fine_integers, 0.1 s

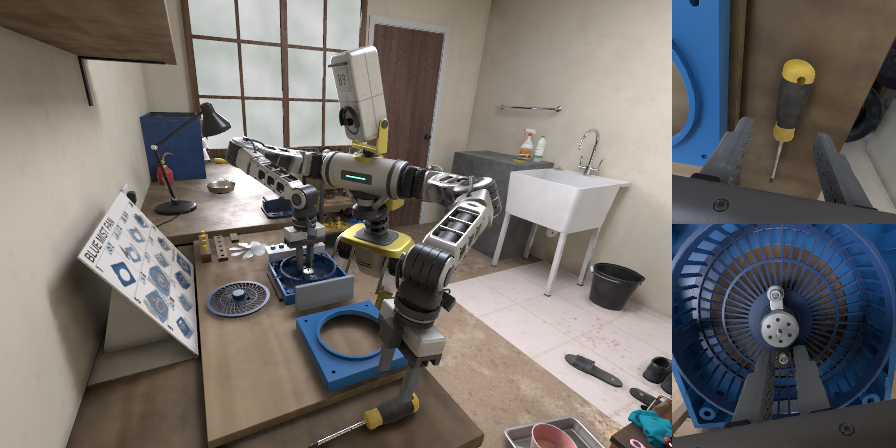R 352 -14 57, 0 0 -100, 92 -39 0, 19. L 595 392 83, 14 -9 -99, 54 84 0, 55. Base. Camera 990 535 514, -77 -53 -36, -58 82 3
35217,-1385,5696,-26212,-17275,-10,1864,59505,39190,8269,8441,28620,-709,5487,0,0,0

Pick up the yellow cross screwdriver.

35208,-1388,5690,-26209,-17273,2,1864,60186,39543,7167,7919,28671,-657,5487,-1,-4,1
